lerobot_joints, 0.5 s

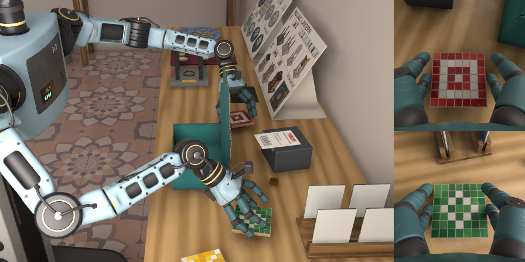R joints 36 24 -39 90 10 -70 133, 648 -179 46, 71 -6 -70, -9 -100 0, 70, tips 19 -46 134, 19 40 134, -19 51 133, -19 -51 133. L joints 61 53 -66 63 115 -64 18, 595 290 45, 25 -62 -74, -92 -38 0, 87, tips 19 53 133, 19 -50 133, -19 -54 133, -19 53 133. Torso joints 655. Base. Camera 591 -963 766, -9 84 -53, 99 10 -1
{"right_j1.pos": 35.8, "right_j2.pos": 23.8, "right_j3.pos": -38.9, "right_j4.pos": 90.0, "right_j5.pos": 10.1, "right_j6.pos": -69.8, "right_j7.pos": 133.1, "right_grip.pos": 63, "right_thumb_x.pos": 18.6, "right_thumb_y.pos": -46.2, "right_thumb_z.pos": 133.6, "right_index_x.pos": 18.6, "right_index_y.pos": 39.8, "right_index_z.pos": 134.3, "right_middle_x.pos": -18.6, "right_middle_y.pos": 50.6, "right_middle_z.pos": 133.4, "right_ring_x.pos": -18.6, "right_ring_y.pos": -50.8, "right_ring_z.pos": 133.3, "left_j1.pos": 60.5, "left_j2.pos": 52.9, "left_j3.pos": -66.5, "left_j4.pos": 63.0, "left_j5.pos": 115.1, "left_j6.pos": -64.0, "left_j7.pos": 17.6, "left_grip.pos": 78, "left_thumb_x.pos": 18.6, "left_thumb_y.pos": 53.4, "left_thumb_z.pos": 132.8, "left_index_x.pos": 18.6, "left_index_y.pos": -50.3, "left_index_z.pos": 133.3, "left_middle_x.pos": -18.6, "left_middle_y.pos": -53.7, "left_middle_z.pos": 132.7, "left_ring_x.pos": -18.6, "left_ring_y.pos": 52.9, "left_ring_z.pos": 132.9, "t1.pos": 655.1, "forward.pos": 0.0, "left.pos": 0.0, "turn_left.pos": 0.0}

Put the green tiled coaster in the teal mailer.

{"right_j1.pos": 35.7, "right_j2.pos": 23.8, "right_j3.pos": -39.0, "right_j4.pos": 89.7, "right_j5.pos": 10.1, "right_j6.pos": -69.5, "right_j7.pos": 133.1, "right_grip.pos": 83, "right_thumb_x.pos": 18.6, "right_thumb_y.pos": -52.7, "right_thumb_z.pos": 132.1, "right_index_x.pos": 18.6, "right_index_y.pos": 52.3, "right_index_z.pos": 132.0, "right_middle_x.pos": -18.6, "right_middle_y.pos": 53.5, "right_middle_z.pos": 132.0, "right_ring_x.pos": -18.6, "right_ring_y.pos": -53.6, "right_ring_z.pos": 131.9, "left_j1.pos": 60.5, "left_j2.pos": 52.9, "left_j3.pos": -66.5, "left_j4.pos": 63.1, "left_j5.pos": 115.1, "left_j6.pos": -63.9, "left_j7.pos": 17.6, "left_grip.pos": 76, "left_thumb_x.pos": 18.6, "left_thumb_y.pos": 51.8, "left_thumb_z.pos": 132.0, "left_index_x.pos": 18.6, "left_index_y.pos": -49.8, "left_index_z.pos": 132.1, "left_middle_x.pos": -18.6, "left_middle_y.pos": -49.5, "left_middle_z.pos": 131.9, "left_ring_x.pos": -18.6, "left_ring_y.pos": 49.8, "left_ring_z.pos": 132.0, "t1.pos": 654.9, "forward.pos": 0.0, "left.pos": 0.0, "turn_left.pos": 0.0}
